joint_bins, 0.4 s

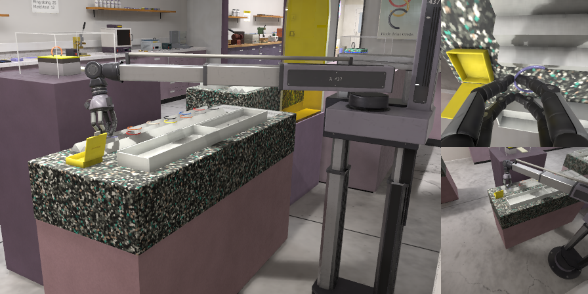R joints 65 264 308 14 -101 114, 525 -887 937, 14 28 -95, -99 -1 -15, 0, tips 18 -7 147, 18 9 147, -18 6 146, -18 -6 146. Torso joints 841. Camera 1700 317 1362, -83 -48 -28, -51 86 1

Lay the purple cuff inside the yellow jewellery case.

112 137 135 134 141 142 0 128 128 128 128 128 128 128 128 128 128 128 128 128
